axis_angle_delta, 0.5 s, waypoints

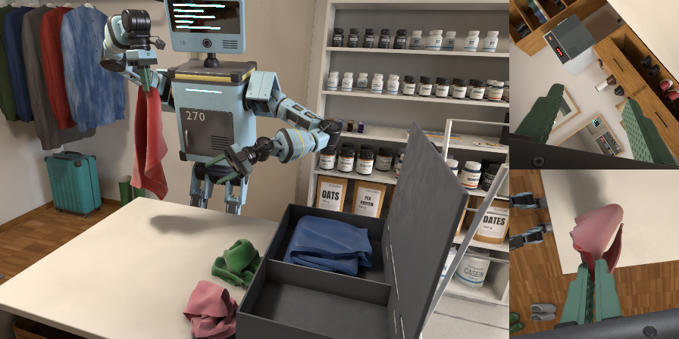R 465 -34 1323, 0 11 -99, 100 10 1, 4. L 515 238 1072, 82 -53 -23, 26 69 -68, 60. Base. Camera 1453 667 1467, -90 -28 -35, -31 95 4

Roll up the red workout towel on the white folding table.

right position: 0.0 0.0 0.0; rotation: -0.10 -0.03 0.99 0.2; gripper: 0.0
left position: 1.3 -0.9 0.8; rotation: 0.65 -0.76 -0.06 46.6
base: 0.0 0.0 0.0
